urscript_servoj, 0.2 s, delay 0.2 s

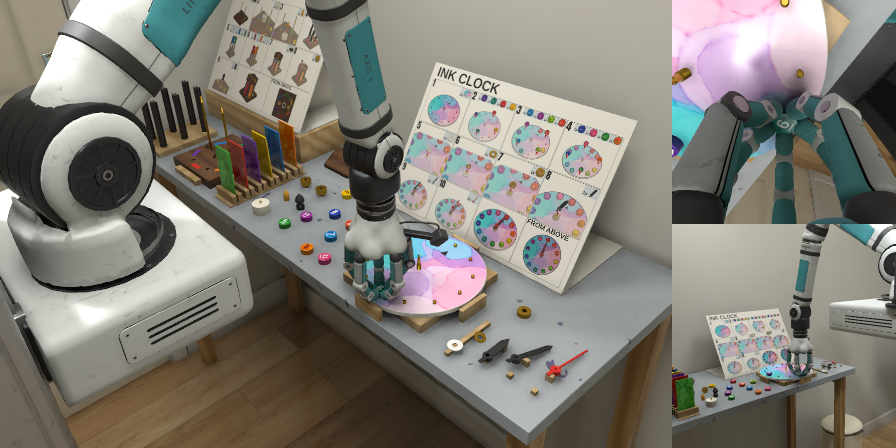R joints -8 46 121 1 13 -151, 467 58 40, 0 0 -100, -92 38 0, 18, tips 0 -16 146, 16 -5 146, 11 14 146, -10 14 146, -16 -4 145. Torso joints 813. Base. Camera -62 -584 721, 48 68 -55, 79 -61 -7
servoj([-0.1371, 0.8067, 2.1076, 0.0180, 0.2257, -2.6296])
rq_move(226)
set_thumb([0.000, -0.016, 0.146])
set_index([0.016, -0.005, 0.146])
set_middle([0.011, 0.014, 0.146])
set_ring([-0.010, 0.014, 0.146])
set_little([-0.016, -0.004, 0.145])
set_torso([0.813])
set_base([0.000, 0.000, 0.0000])

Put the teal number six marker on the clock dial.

servoj([-0.1381, 0.7976, 2.1137, 0.0181, 0.2306, -2.6290])
rq_move(247)
set_thumb([0.000, -0.017, 0.146])
set_index([0.015, -0.005, 0.146])
set_middle([0.011, 0.013, 0.146])
set_ring([-0.010, 0.013, 0.146])
set_little([-0.015, -0.004, 0.145])
set_torso([0.812])
set_base([0.000, 0.000, 0.0001])
